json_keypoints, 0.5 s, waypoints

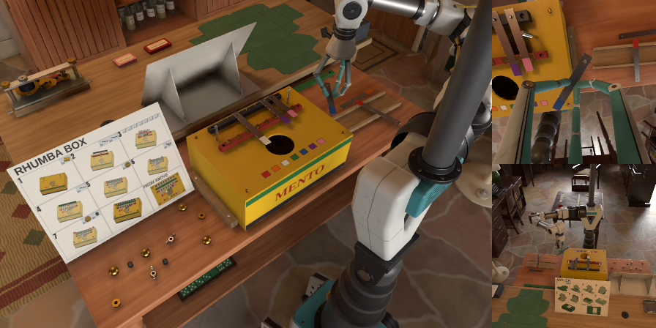R 428 -291 984, 0 0 -100, -66 -75 0, 9, tips 0 -14 199, 6 8 197, -2 8 198. Base. Camera -116 549 1759, 49 -44 -76, -66 -75 0
{"arm": {"points": [427.8, -290.7, 1104.0, 437.1, -280.2, 984.0, 418.0, -301.7, 984.1], "thumb": [0.0, -14.3, 198.6], "index": [6.3, 7.9, 196.8], "middle": [-1.8, 7.8, 197.8]}, "base": [0.0, 0.0, 0.000]}

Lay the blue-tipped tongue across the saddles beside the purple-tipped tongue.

{"arm": {"points": [516.5, -152.0, 1142.9, 520.0, -137.9, 1022.9, 514.4, -165.7, 1022.8], "thumb": [0.0, 4.1, 192.1], "index": [-9.5, -5.3, 188.7], "middle": [15.2, -8.6, 187.5]}, "base": [0.1, 0.0, 0.000]}
